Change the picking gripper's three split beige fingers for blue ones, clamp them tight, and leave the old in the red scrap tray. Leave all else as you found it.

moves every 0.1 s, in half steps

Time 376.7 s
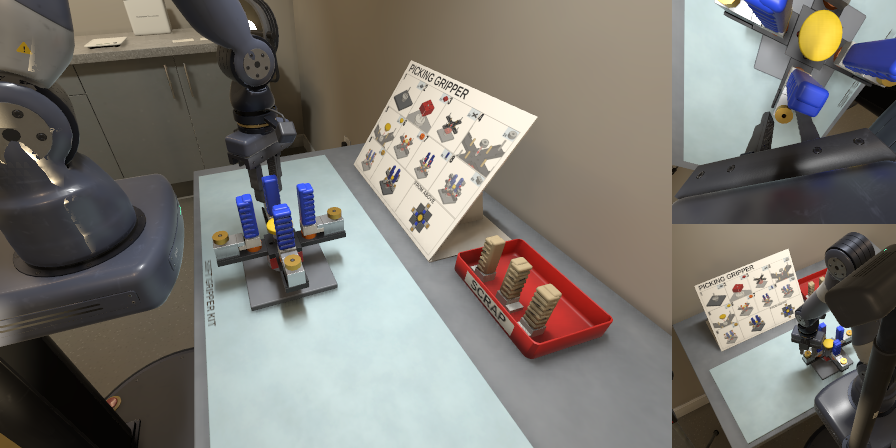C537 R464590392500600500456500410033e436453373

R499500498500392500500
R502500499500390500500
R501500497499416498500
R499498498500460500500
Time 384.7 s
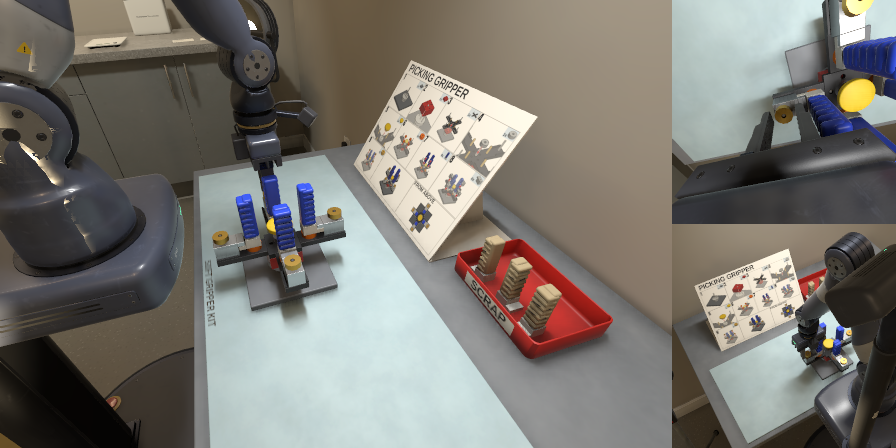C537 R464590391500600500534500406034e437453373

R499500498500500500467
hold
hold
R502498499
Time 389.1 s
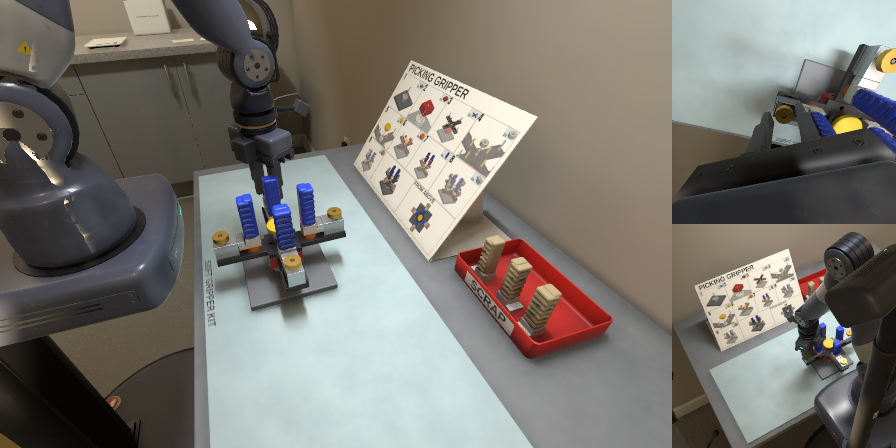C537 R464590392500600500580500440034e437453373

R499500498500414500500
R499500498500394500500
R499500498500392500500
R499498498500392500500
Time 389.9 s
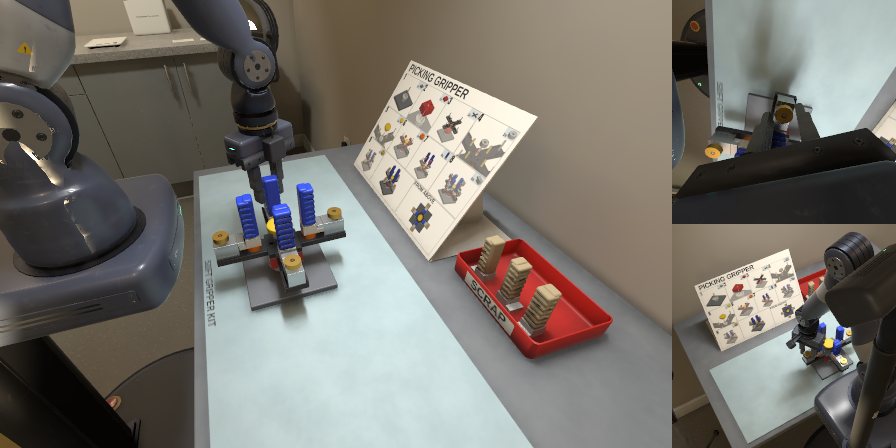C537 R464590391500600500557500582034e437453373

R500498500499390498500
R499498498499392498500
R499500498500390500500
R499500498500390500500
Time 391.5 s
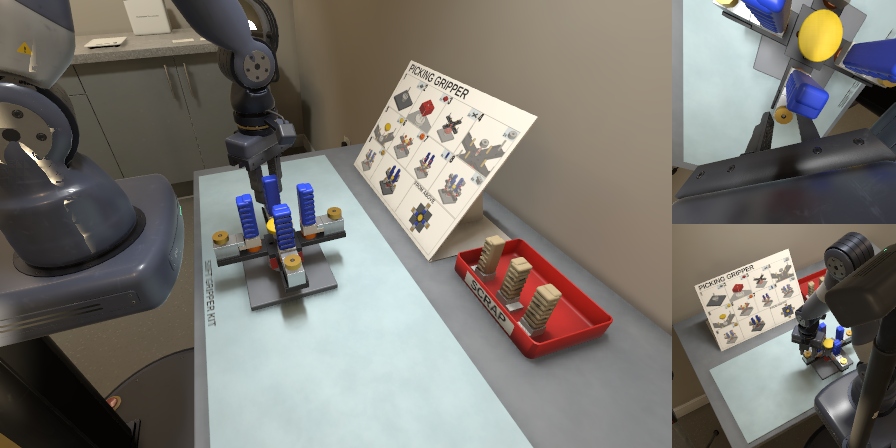C537 R464590391500600500447500415034e437453373

R500498500499392498500
R499500498500392500500
R499500498500398500500
R499500498500436500500
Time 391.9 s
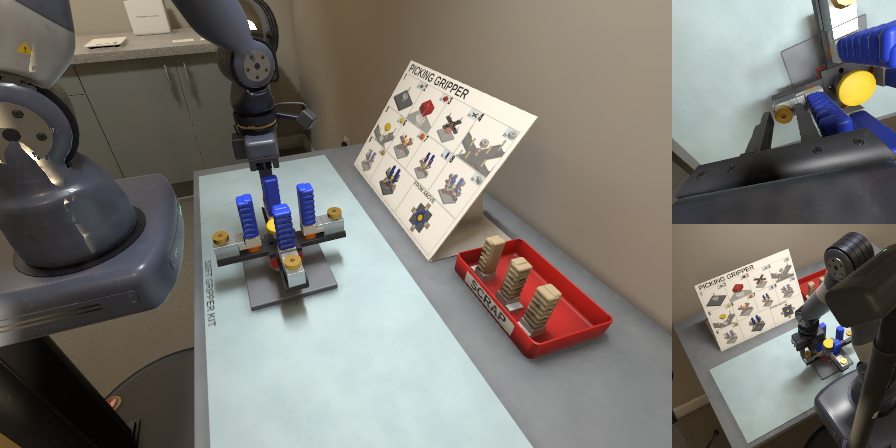C537 R464590391500600500530500405034e437453373

R499500498500478500500
hold
R502498499500500500466
hold
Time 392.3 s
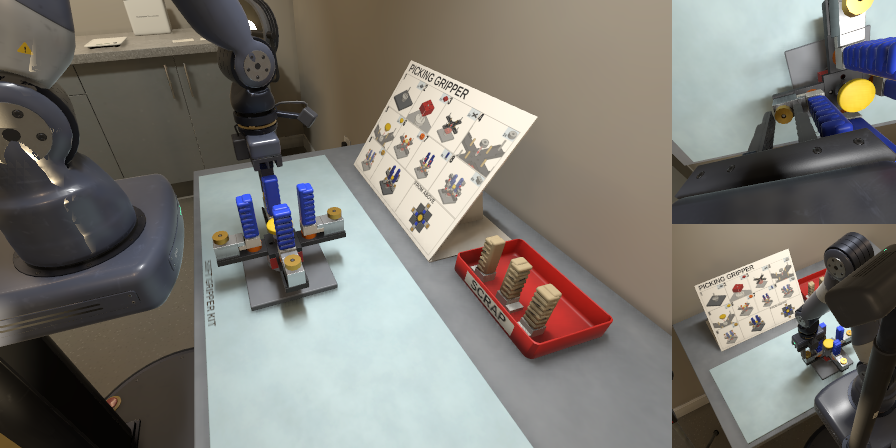C537 R464590392500600500534500406025e437453373

hold
R499500498
R499500498500508500500
R499500498500546500500
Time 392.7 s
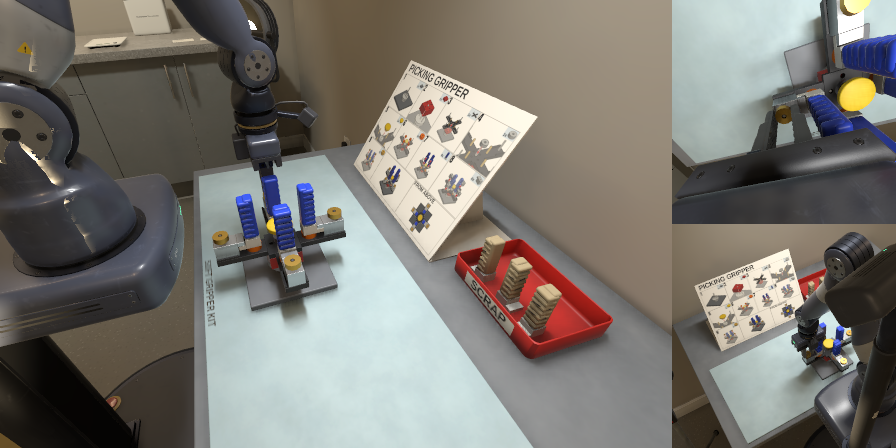C537 R464590392500600500527500404022e437453373

R499500498500588500500
R499500498500606500500
R499500498502610499500
R499500498502608499500
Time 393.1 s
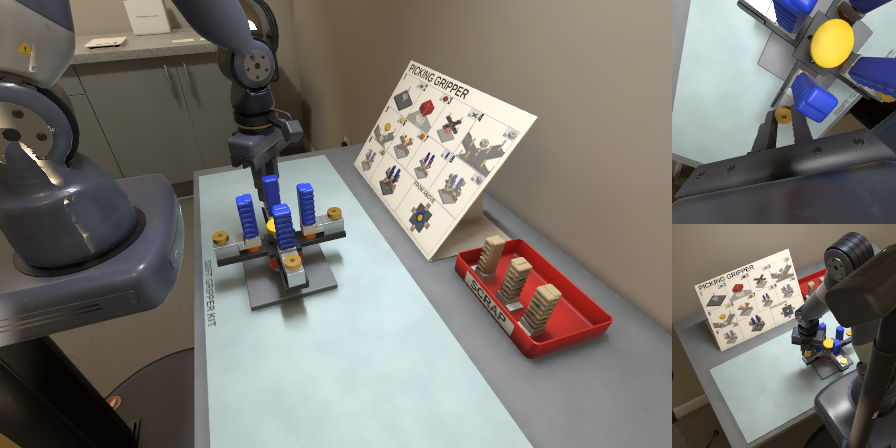C537 R464590391500600500451500413022e437453373

R499500498501608502500
R499500498501608502500
R499500498502608499500
R499500498500608500500
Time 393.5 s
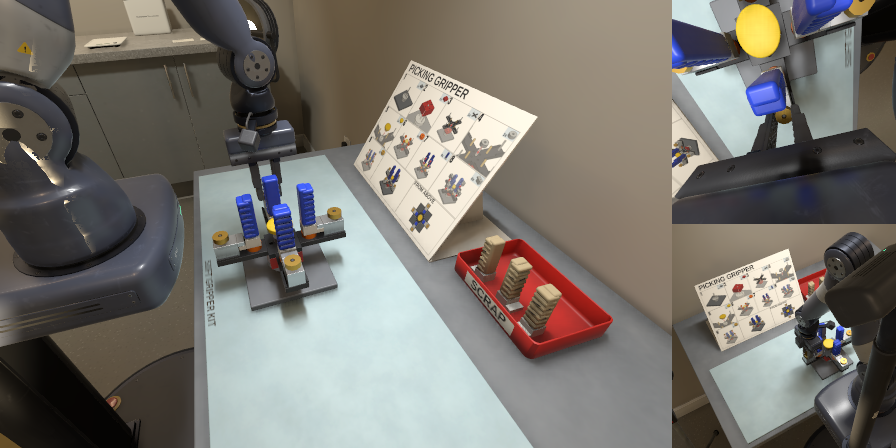C537 R464590391500600500403500476022e437453373

R499500498500610500500
R500500500502610499500
R500500500502610499500
R500500500503608501500
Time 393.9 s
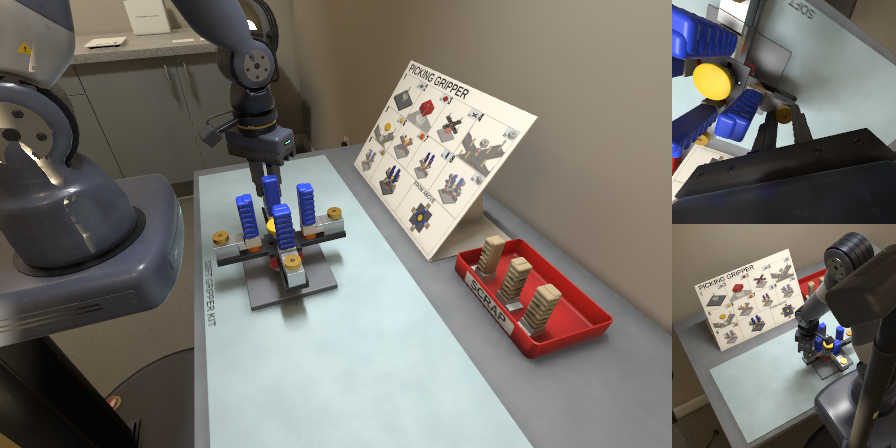C537 R464590391500600500411500546022e437453373

R500500500503608501500
R500500500501610502500
R499500498501610502500
R499500498502608499500
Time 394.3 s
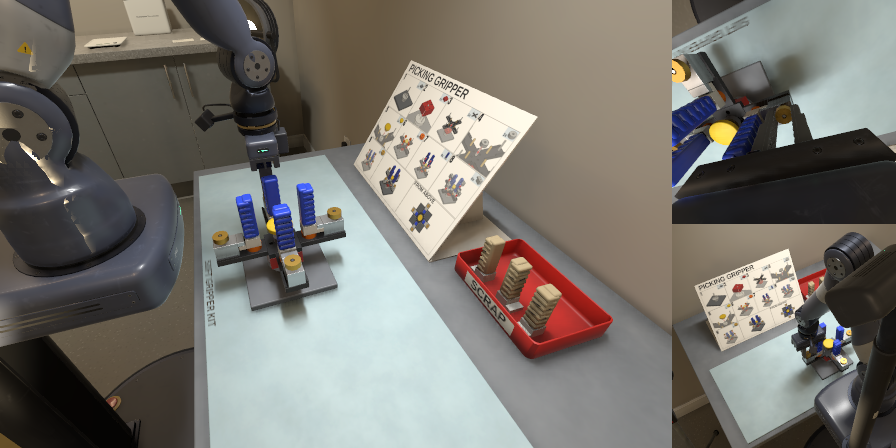C537 R464590392500600500483500599022e437453373

R501500497502608499500
R501500497503610501500
R501500497501608502500
R501500497500608500500
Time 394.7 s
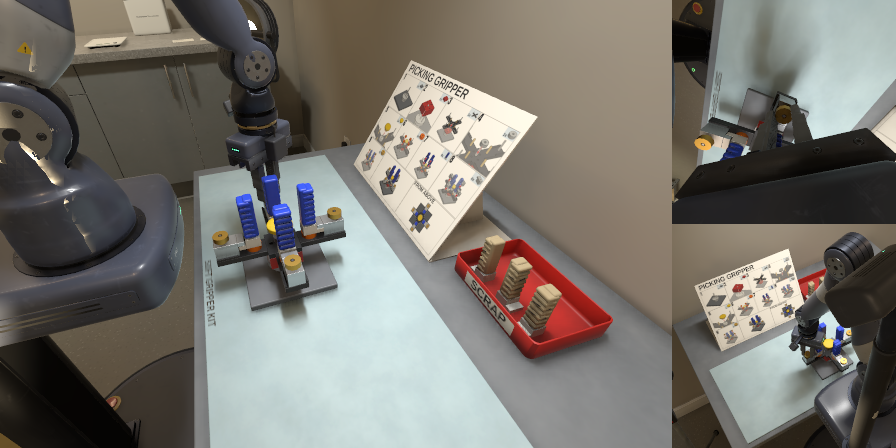C537 R464590392500600500561500579022e437454373

R501500497500610500500
R501500497500608500500
R501500497500610500500
R499500498500610500500
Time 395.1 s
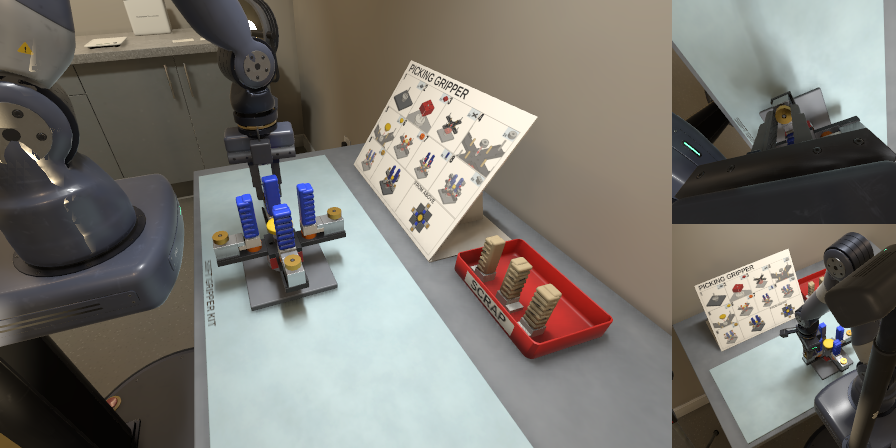C537 R464590392500600500600500509022e437454373

R499500498500610500500
R499500498500610500500
R499500498500600500500
R499500498502564499500
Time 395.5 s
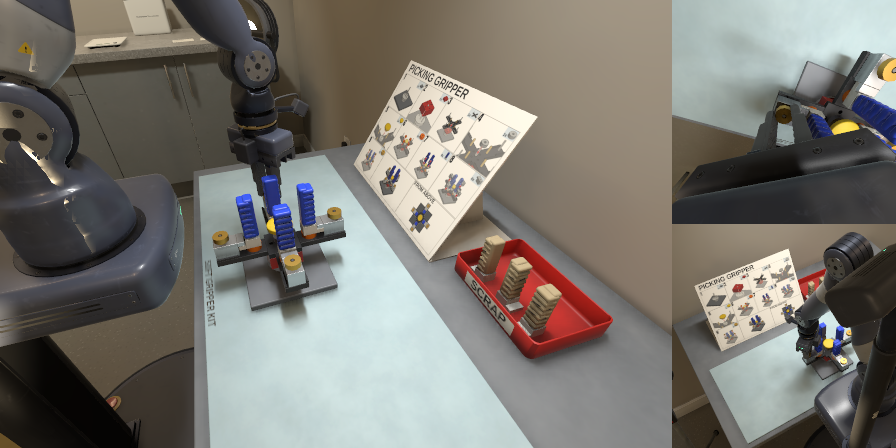C537 R464590392500600500579500438022e437454373

hold
hold
R499500498500500500500
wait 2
R499500498500500500511
hold
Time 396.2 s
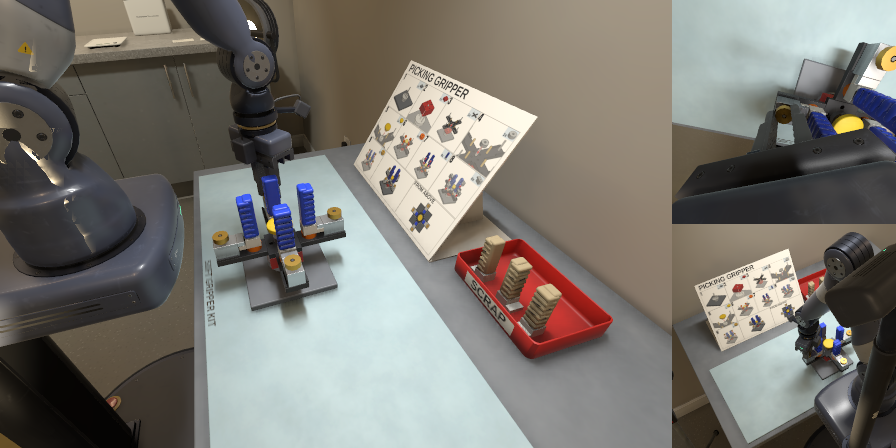C537 R464590392500600500576500435024e437454373

hold
hold
R499498498500492500500
R499498498500456500500
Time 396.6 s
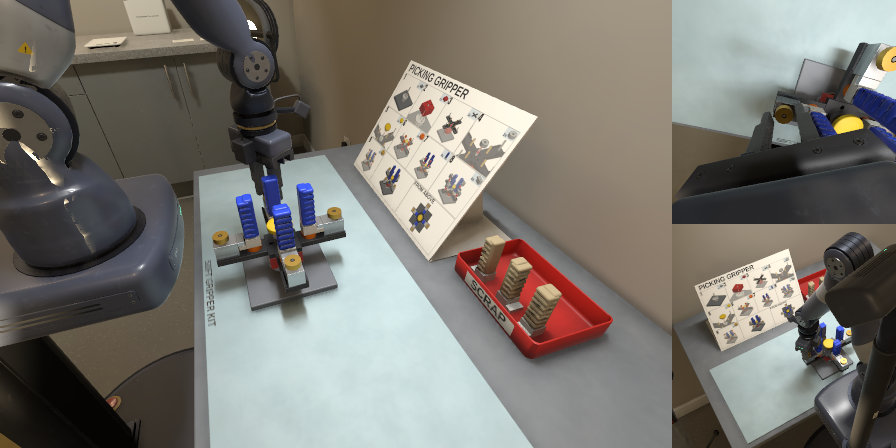C537 R464590391500600500578500437033e437454373

R499500498500416500500
R500500500500396500500
R502500499500392500500
R501498497500394500500
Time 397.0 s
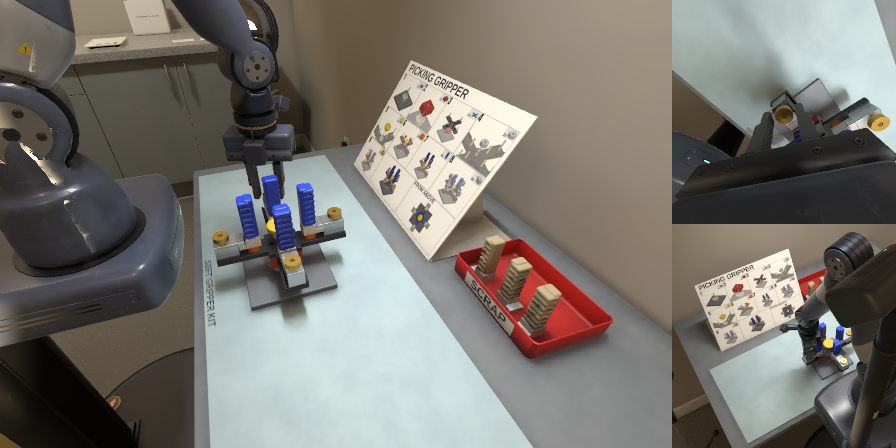C537 R464590392500600500600500503033e437454373

R499498498500396500500
R499500498500392500500
R499500498500394500500
R500500500499392498500
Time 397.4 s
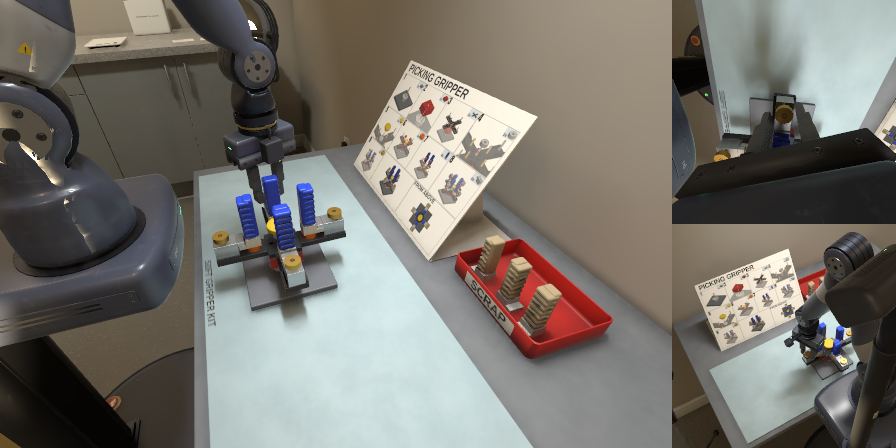C537 R464590391500600500575500566033e437454373

R500498500499392498500
R499500498500394500500
R499500498500394500500
R499500498500394500500
